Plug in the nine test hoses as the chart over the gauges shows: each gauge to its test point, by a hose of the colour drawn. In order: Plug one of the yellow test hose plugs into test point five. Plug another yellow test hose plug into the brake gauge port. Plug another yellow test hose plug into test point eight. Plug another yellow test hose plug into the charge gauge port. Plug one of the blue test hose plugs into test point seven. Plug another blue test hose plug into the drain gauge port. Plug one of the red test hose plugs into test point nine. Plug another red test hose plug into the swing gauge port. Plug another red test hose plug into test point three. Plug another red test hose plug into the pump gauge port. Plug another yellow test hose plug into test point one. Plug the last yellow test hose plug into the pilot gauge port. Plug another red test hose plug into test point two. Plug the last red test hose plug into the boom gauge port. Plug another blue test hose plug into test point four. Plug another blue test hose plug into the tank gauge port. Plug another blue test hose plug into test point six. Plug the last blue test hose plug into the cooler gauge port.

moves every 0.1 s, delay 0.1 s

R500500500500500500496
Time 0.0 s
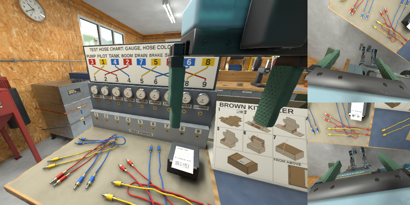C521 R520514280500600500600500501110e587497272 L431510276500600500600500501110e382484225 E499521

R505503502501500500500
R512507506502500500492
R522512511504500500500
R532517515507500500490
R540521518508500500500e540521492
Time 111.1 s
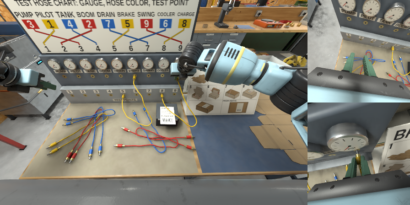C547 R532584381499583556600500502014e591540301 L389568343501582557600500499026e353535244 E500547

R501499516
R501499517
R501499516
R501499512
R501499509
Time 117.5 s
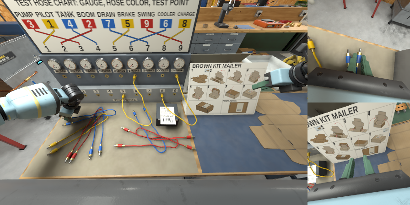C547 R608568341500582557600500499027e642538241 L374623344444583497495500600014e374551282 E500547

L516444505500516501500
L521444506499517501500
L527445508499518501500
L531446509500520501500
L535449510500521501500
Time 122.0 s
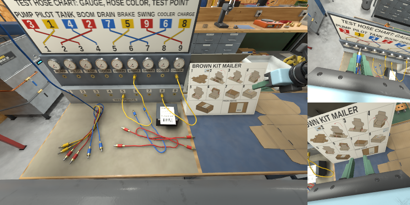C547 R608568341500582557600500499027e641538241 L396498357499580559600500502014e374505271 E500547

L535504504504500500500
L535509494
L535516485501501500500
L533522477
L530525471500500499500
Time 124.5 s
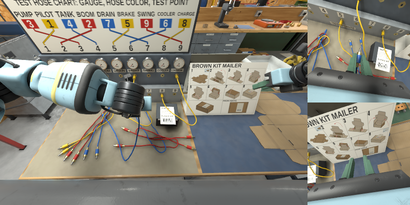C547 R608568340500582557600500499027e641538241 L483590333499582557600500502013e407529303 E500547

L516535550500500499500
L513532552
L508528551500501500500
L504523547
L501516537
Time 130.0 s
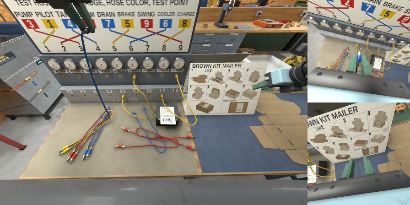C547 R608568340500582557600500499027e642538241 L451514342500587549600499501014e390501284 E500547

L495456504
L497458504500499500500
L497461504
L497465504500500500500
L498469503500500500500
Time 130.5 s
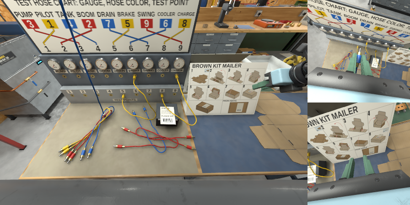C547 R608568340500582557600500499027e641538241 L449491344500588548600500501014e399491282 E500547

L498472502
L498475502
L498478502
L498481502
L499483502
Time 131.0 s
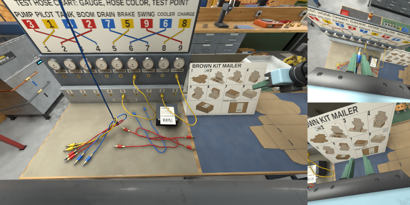C547 R608568340500582557600500499027e641538241 L448477346500588548600500501014e409483281 E500547

L499486501499500500500
L499492501
hold
hold
hold
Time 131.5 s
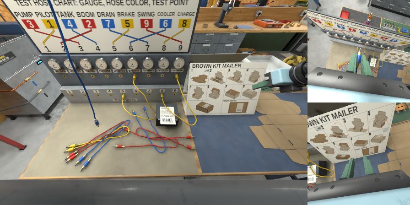C547 R608568340500582557600500499027e641538241 L447472346500588547600500501014e415480280 E500547

hold
hold
L501501499
hold
hold
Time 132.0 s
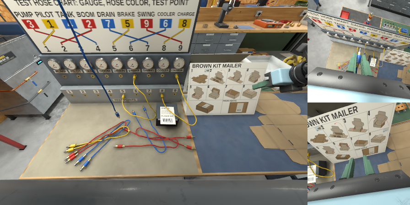C547 R608568340500582557600500499027e641538241 L448472346500588547600500501014e414480280 E500547

hold
hold
hold
hold
hold
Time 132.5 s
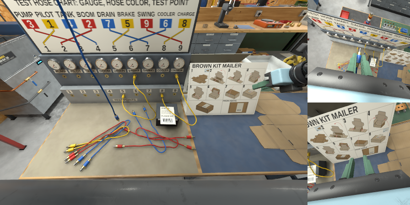C547 R608568340500582557600500499027e641538241 L448472346500588547600500501014e414480280 E500547

hold
hold
hold
hold
hold
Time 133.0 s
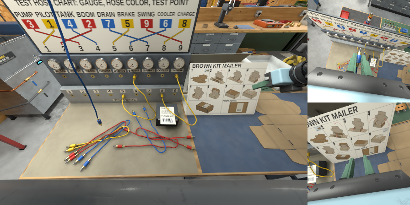C547 R608568340500582557600500499027e641538241 L448472346500588547600500501014e414480280 E500547

hold
hold
hold
hold
hold
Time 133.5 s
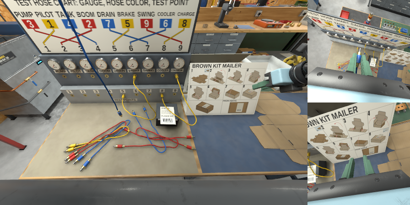C547 R608568340500582557600500499027e641538241 L448472346500588547600500501014e414480280 E500547

hold
hold
hold
hold
hold
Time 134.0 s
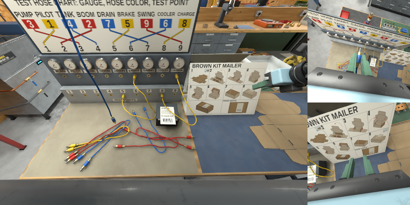C547 R608568340500582557600500499027e641538241 L448472346500588547600500501014e414480280 E500547

hold
hold
hold
hold
hold
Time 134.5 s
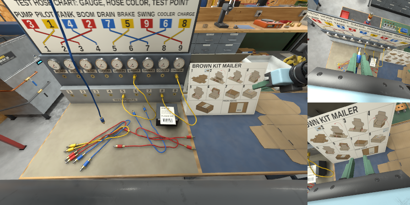C547 R608568340500582557600500499027e641538241 L448472346500588547600500501014e414480280 E500547

hold
hold
hold
hold
hold
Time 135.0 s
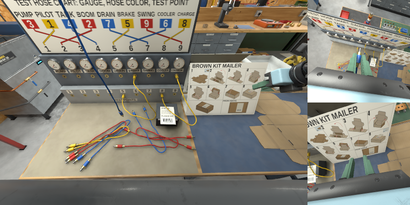C547 R608568340500582557600500499027e641538241 L448472346500588547600500501014e414480280 E500547

hold
hold
hold
hold
hold
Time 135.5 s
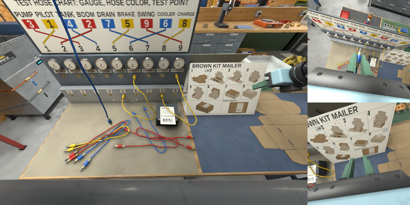C547 R608568340500582557600500499027e641538241 L448472346500588547600500501014e414480280 E500547

hold
hold
L494508501
L485517501501500500500
L470522503e462515496
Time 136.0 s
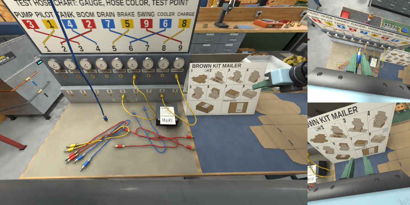C547 R608568341500582557600500499027e641538241 L446475346499588547600500501014e412481280 E500547

L456523504501500500500
L447523504502500500500
L444524505502500500500
L447527505502500500500
L453531504
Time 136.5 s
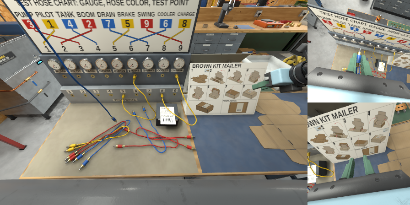C547 R608568341500582557600500499027e641538241 L420488349499586551600500502013e390492277 E500547

L457529502501500500500
L459522500
L459511498
L457504498
L456500498
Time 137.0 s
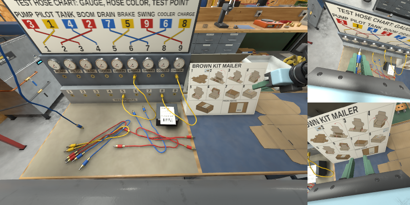C547 R608568341500582557600500499027e642538241 L397499350500585552600500501013e374504270 E500547

L456500498499500500500
L462500498
L471500499
L486499500
L501499502501500501500
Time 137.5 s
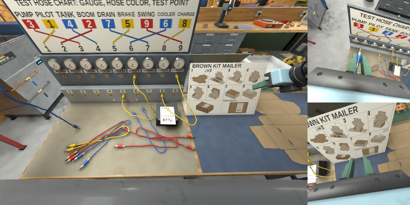C547 R608568341500582557600500499027e642538241 L377499349500586551600499501013e370507267 E500547

L516499505502500501500e502496501
L527499507502500500500
L532498507502500500500
L533499508503500500500
L533499508503500500500
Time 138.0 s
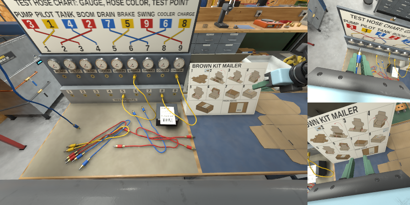C547 R608568340500582557600500499027e641538241 L388498352499584554600500502013e372505268 E500547

L532499508502500499500
L534499507502500500500
L535501506503500500500
L536506500503501500500
L536512492
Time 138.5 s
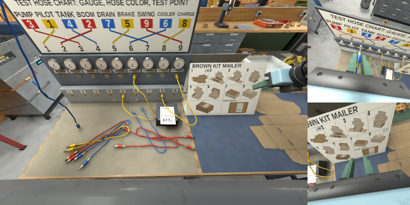C547 R608568340500582557600500499027e641538241 L407499355499581559600500502013e376504273 E500547

L534519483501500499500e495504497
L532523476e491506493
L531526472e492507495
L530527472e495505497
L530527472
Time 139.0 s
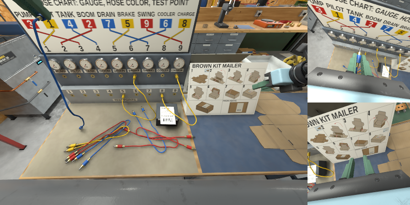C547 R608568341500582557600500499027e641538241 L425510344499580560600500502013e374507272 E500547

L530528472
L530529472
L530532472
L531537470
L532541469e506501509
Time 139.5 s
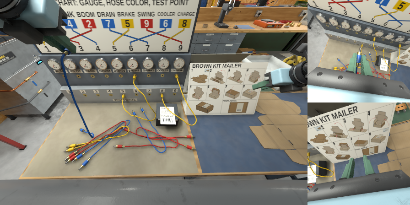C547 R608568340500582557600500499027e641538241 L441527328499580560600500502013e373509272 E500547

L532545473499501500500e511501514
L533547479e518503522
L534550487e525505529
Re499502501 L535551494498500499500e531509532
L535552503e535516534
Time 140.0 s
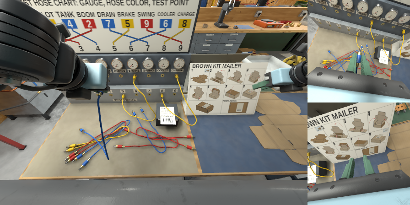C547 R608568340500582557600500499027e641537241 L459553317499581559600500502013e382510282 E500547

L534550510e536520532
L531552517499500500500e535525529
L530547524
L528546531
L525544536499501500500
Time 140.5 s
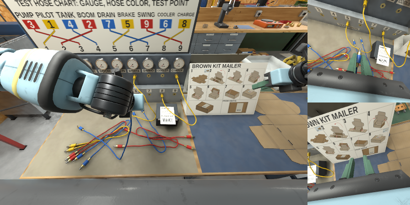C547 R608569341500582557600500499027e641538242 L477581326499582557600500502013e401522299 E500547

L522541541
L520539546
L516535550
L512532552
L508528551
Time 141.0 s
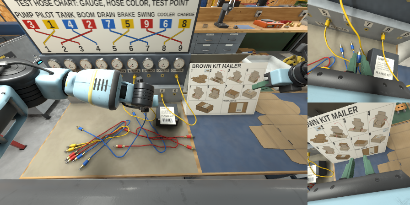C547 R608569341500582557600500499027e641538241 L489602349499583556600500502013e415536306 E500547

L504524547
L500516537
L499510525
L498504514
hold
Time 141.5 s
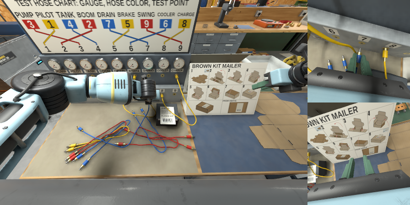C547 R608569341500582557600500499027e641538241 L491613369499583556600500502013e424545307 E500547

hold
hold
hold
hold
hold
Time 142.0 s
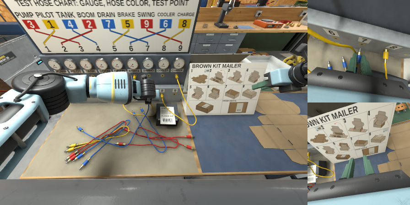C547 R608569341500582557600500499027e641538241 L491613369499582557600500502013e424545307 E500547

hold
L500500501
hold
hold
hold
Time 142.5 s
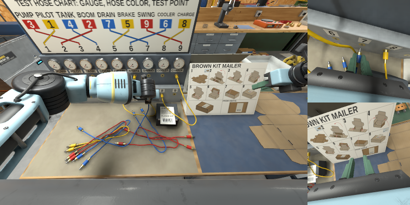C547 R608569341500582557600500499027e641538241 L491612369499582557600500502013e424545307 E500547

hold
hold
hold
L501500505
L502501510500501500500
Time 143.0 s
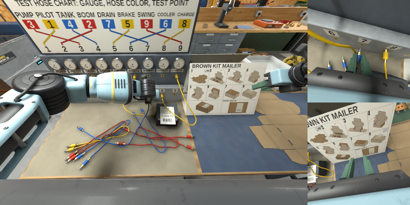C547 R608569341500582557600500499027e641538241 L491613370499582557600500502013e424545307 E500547

L502501511
L500500511
L500499512
L499499514
L500499515
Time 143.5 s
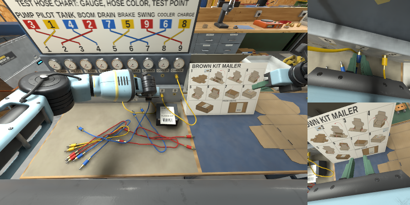C547 R608568341500582557600500499027e641538242 L491613375499583556600500501013e427546308 E500547

L499499517
L499499515502500500500
L499499512
L499499509
L499500505
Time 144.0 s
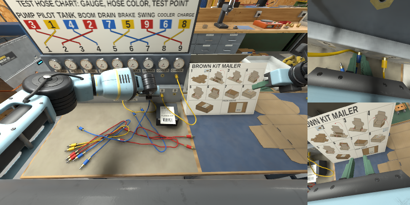C547 R608568341500582558600500499027e642538242 L491613377499584555600500501014e429546309 E500547

L500500503
L500500502
hold
L500500502
hold
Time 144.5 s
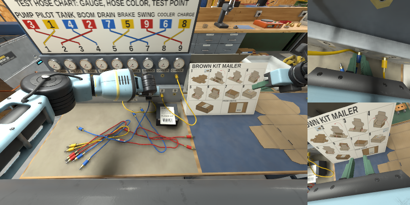C547 R608569341500582557600500499027e641538242 L491613376499583556600500501014e428546308 E500547

hold
L500500500
L500500498
L500500499500500500500
L500499500499500500513
hold
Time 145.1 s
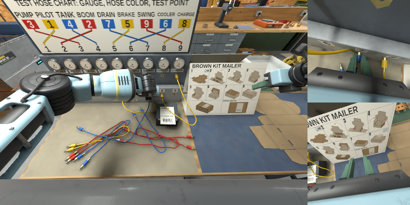C547 R608569341500582557600500499027e641538241 L491613376499583556600500501014e428546308 E500547

hold
hold
L500499500
L500492496
L500483492
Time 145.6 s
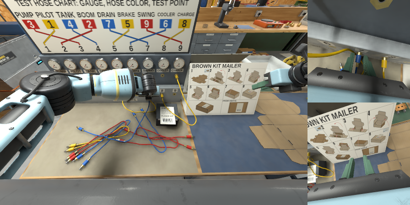C547 R608569341500582557600500499027e641538241 L491612375499583556600500501027e428546308 E500547

L500472486
L501465481
L501459479
L500458478
L501459479
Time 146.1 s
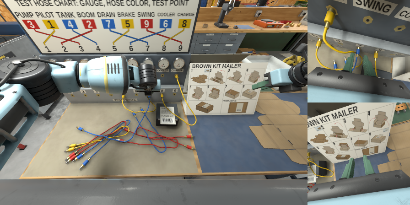C547 R608569341500582557600500499027e641538241 L492594366500583556600500501027e422536307 E500547

L501462480
L501471485
L500480490
L500490495
hold
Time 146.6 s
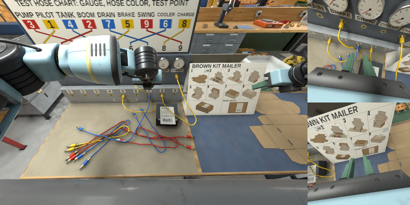C547 R608569341500582557600500499027e641538242 L492578358500583556600500501027e419526306 E500547

L500501500500499500500
hold
hold
L493502493500498500500
L484505486500495500500
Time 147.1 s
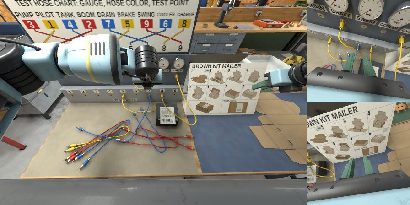C547 R608569341500582557600500499027e641538241 L491578357499583556600500502027e419525305 E500547

L472509479500491500500e480497495
L462512473500486500500
L454514470500483500500
L450515470500482500500
L448517472500482500500
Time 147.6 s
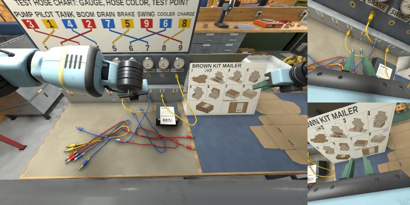C547 R608568340500582557600500499027e641538241 L472584344486583555597500525027e407525302 E500547

L447518475500482500500
L446518478500482501500
L444519479499481501500
L444519482499481500500
L443521484500481500500e467510476
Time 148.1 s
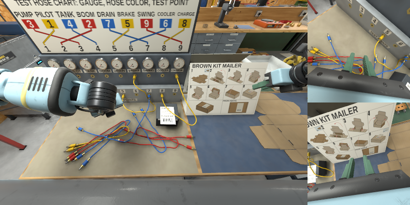C547 R608568340500582557600500499027e641538241 L443594331468583547583500556027e388530294 E500547

Re500496500 L444522487500481501500e471509476
L444522491500481501500
L444523495500481500500
L445527497500481500500
L453529501500483501500
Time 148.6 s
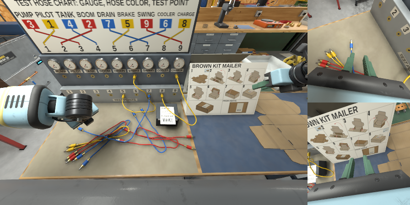C547 R608568341500582557600500499027e641537241 L412606327454583532557500582027e371537280 E500547

L462531503500485501500
L476526504500491500500
L489520503
L497511501
hold
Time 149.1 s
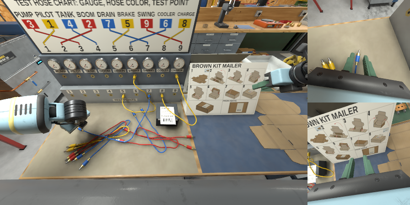C547 R608568341500582557600500499027e641537241 L397620328448582523542500591027e368543275 E500547

L500500500
L500500500
L500501500
L500506501
L499511501
L499515501e504503505
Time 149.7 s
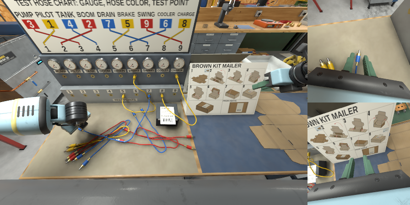C547 R608568341500582557600500499027e641537241 L397622328449582523542500591027e368544275 E500547

L499516501
L499514501
L500512500
L500507500
hold
